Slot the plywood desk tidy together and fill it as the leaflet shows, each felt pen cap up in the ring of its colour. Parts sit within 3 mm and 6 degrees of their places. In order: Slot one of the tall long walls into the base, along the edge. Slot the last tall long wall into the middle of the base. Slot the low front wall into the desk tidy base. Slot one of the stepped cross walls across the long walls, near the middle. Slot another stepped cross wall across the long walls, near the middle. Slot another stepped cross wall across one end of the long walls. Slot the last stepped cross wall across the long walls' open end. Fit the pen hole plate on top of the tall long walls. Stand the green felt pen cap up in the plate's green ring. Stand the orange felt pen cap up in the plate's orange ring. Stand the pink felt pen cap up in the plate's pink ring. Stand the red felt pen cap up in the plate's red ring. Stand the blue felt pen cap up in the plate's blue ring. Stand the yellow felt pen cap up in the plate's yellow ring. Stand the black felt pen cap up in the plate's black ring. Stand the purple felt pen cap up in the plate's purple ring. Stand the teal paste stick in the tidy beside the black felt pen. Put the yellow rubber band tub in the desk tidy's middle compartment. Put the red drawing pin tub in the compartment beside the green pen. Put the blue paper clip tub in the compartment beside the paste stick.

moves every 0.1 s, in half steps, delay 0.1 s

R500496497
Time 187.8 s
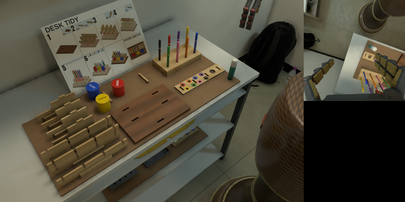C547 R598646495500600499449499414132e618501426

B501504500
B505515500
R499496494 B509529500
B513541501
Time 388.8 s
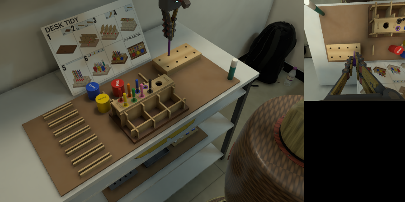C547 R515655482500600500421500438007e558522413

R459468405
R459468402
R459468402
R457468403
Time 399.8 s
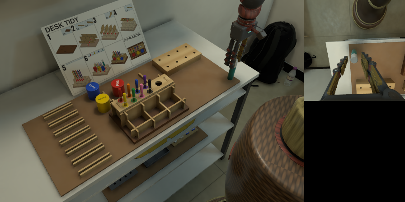C547 R584678470499600499421499438046e591520415

hold
R501496498500500500460
R501496498500500500462
hold
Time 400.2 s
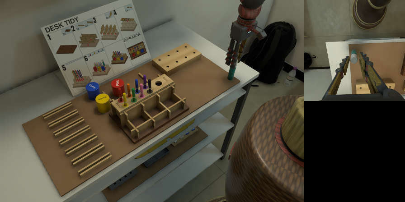C547 R584678470499600499421499438026e591520415

hold
hold
hold
hold
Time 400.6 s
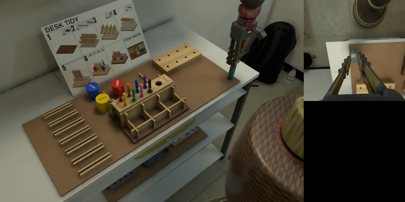C547 R584678470499600499421499438023e591520415

hold
hold
R498482496
R494466495
R475452487
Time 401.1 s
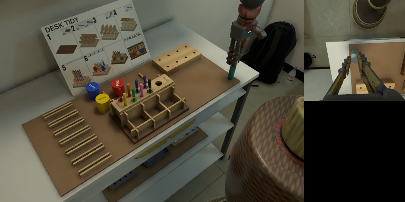C547 R584677470499600499421499438023e591519414

R452448476
R428450467
R412456462
R406460460
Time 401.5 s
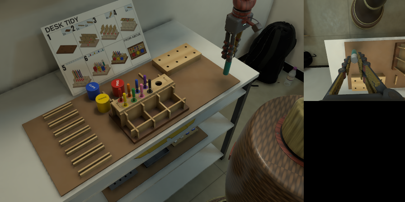C547 R574667466500600500421500438023e586512407

R406460460
R406460460
R405460459
R405460459
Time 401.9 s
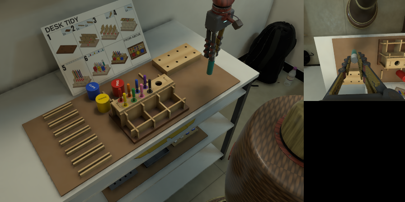C547 R554659458500600500421500438023e577507398

R406462457
R405460459
R405462459
R403472457499498502500
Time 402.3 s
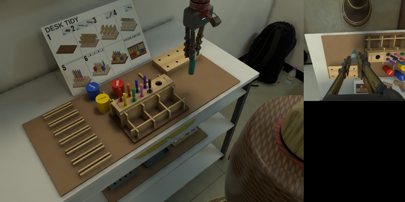C547 R531650448500600500421500438023e568503388

R402482459
R409488462
R424494466
R449496477
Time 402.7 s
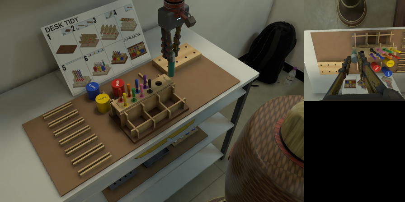C547 R513647441501600500422501438023e562503385

R471496484
R488496493
Re486502511
hold
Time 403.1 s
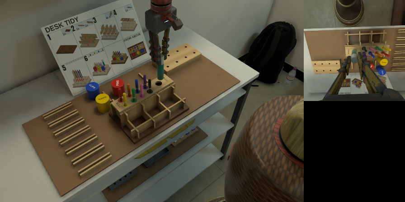C547 R505647437500600500422500438023e558504384

hold
hold
hold
hold
hold
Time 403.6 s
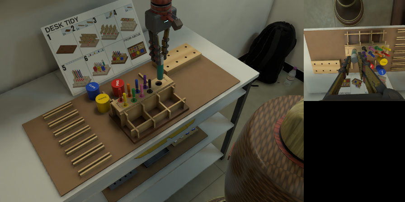C547 R505647437500600500422500438023e558504384

R503498500
hold
hold
R503496500
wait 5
R496516502
R492532506499502502500
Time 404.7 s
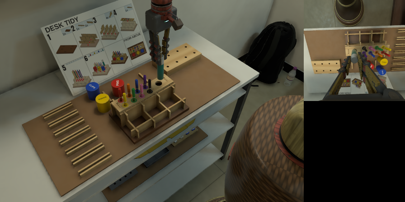C547 R505647437500600500422500438023e558504385

R493534505
R499522502
R504512498
R505506497
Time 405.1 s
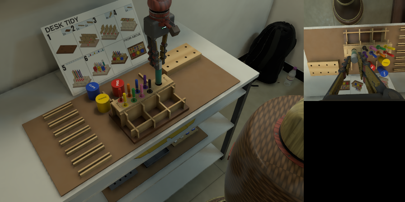C547 R504654439500600499421499438023e555508388

R501506498500500500500
R500508500
hold
R501498498
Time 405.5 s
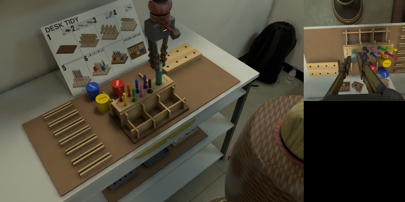C547 R504656438500600499421499438023e554509389

hold
R503496497
R501500498
R501516498
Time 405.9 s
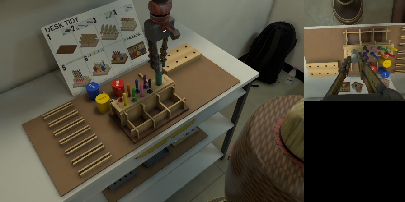C547 R504656438500600499421499438023e554509389

R504536498
R504552498
R501560498
R501554498
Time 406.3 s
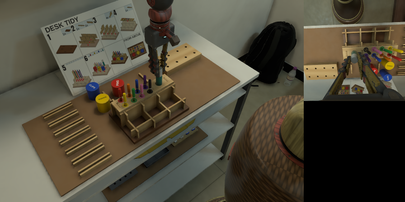C547 R504664438500600498421499438023e551513392

R501540498
R503524497
R503514497
R501504498
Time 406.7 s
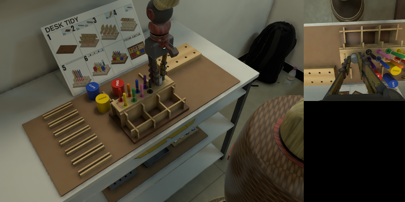C547 R504674438500600498421499438023e547519396

hold
hold
R500500500500500500513
hold
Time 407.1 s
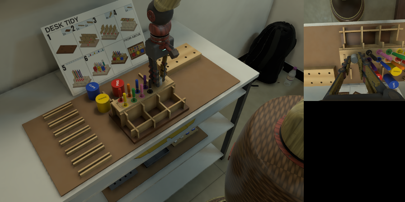C547 R504674438500600499421499438023e547519396

hold
hold
hold
hold
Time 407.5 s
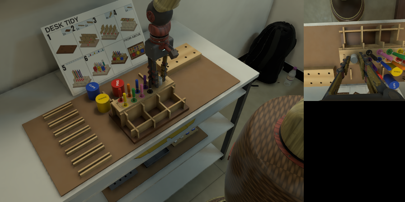C547 R504675438500600498421499438034e547520396

hold
hold
hold
R501484498
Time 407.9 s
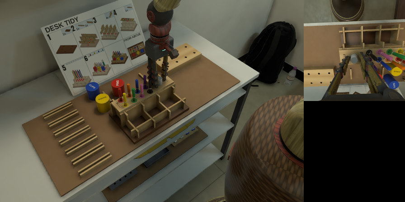C547 R504675438500600499421499438036e547520396

R501464498
R501436498
R503418497500500500538
R494416498500498500500
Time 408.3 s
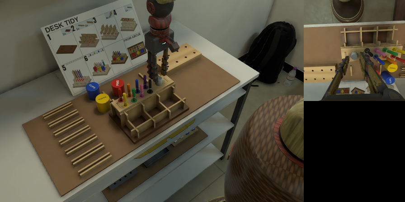C547 R504666438499600499421499438036e550515393

R481428495
R453456488498496499500
R427482482498494499500
R408502477501492498500
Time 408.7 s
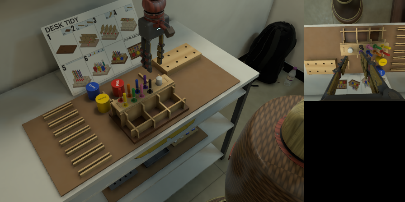C547 R497653437499600499423499436048e552509388

R401508476500490500500
R399508475502490501500
R402512474502490501500
R412530475500492503500
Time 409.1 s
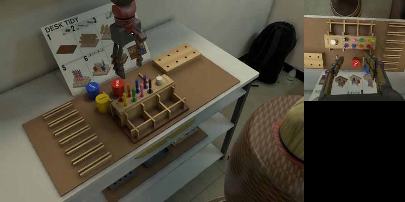C547 R475656432501600500427500431074e540515387

R421550480500492503500
R431570483500494503500
R440578485500494503500
R452572486
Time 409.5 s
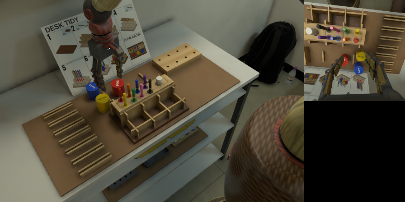C547 R458668427501600500431501427074e527526387

R460558488500496503500
R474540494
R487524497500498503500
R496508499
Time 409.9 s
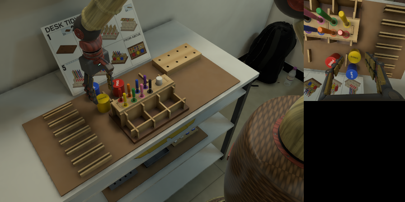C547 R450680425501600500433501426074e518538388

hold
R502496501
hold
hold
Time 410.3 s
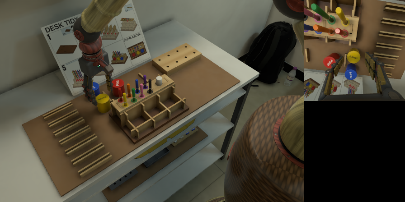C547 R449681425500600500433500425074e517539388

hold
hold
hold
R504494501
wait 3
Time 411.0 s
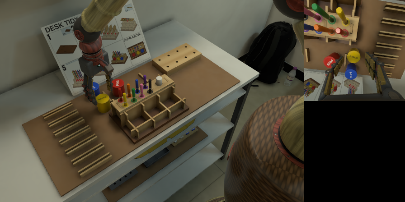C547 R449681425500600500433500425074e517539388

R504506501
R506516502
R507526504
R505528504
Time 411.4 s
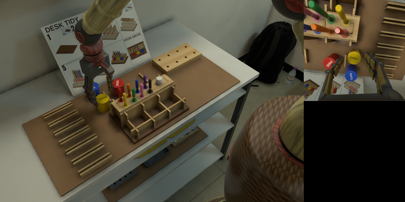C547 R450683426500600500433500425074e517541389

R504524501
R503512500
R503502500
hold
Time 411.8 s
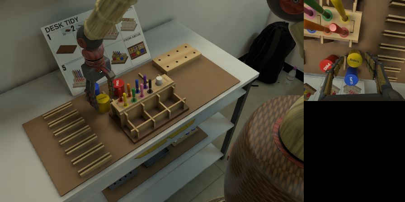C547 R450688426500600500433500425074e516544390

R503498500500500500460
R502498501500500500460
R502496501500500500460
hold
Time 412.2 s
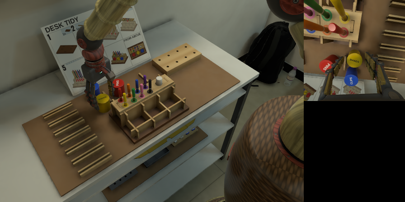C547 R450688426500600500433500425074e515544390

hold
hold
hold
R503498500499500502460
R503498500499500502460
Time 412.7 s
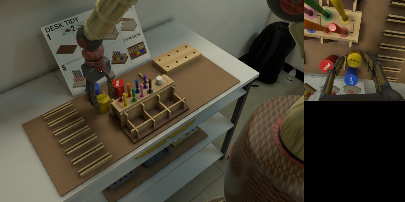C547 R450688426500600500433500425065e515544390

R504496501500500500460
R504496501500500500490
R503496500500500500490
R502496501500500500490
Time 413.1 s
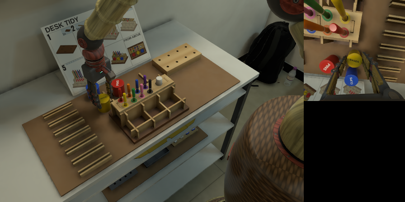C547 R450688426500600499433500425052e516544390

hold
hold
hold
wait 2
R503482500
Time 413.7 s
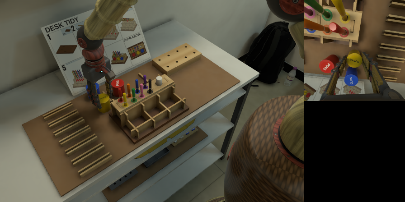C547 R450688426500600499433500425052e516544390

R504462498
R504432495
R508408491
R512394482
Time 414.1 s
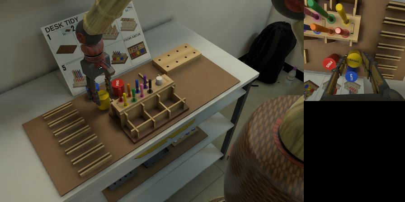C547 R450681425500600500433500425052e518539388

R517396470
R525412451
R537434429
R551462415
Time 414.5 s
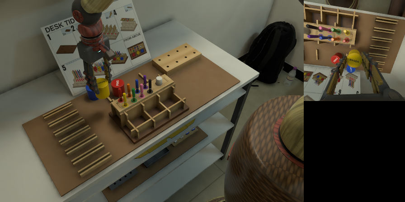C547 R454661419499600500433500425052e526523381

R562482411
R574496421
R587500437
R599506470
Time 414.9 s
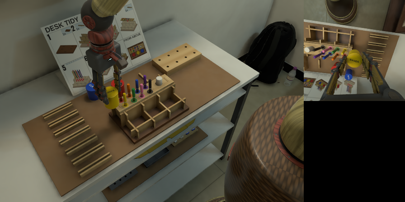C547 R466656401500600501433500425052e535512371

R604510502
R600512535
R591512556
R576512562
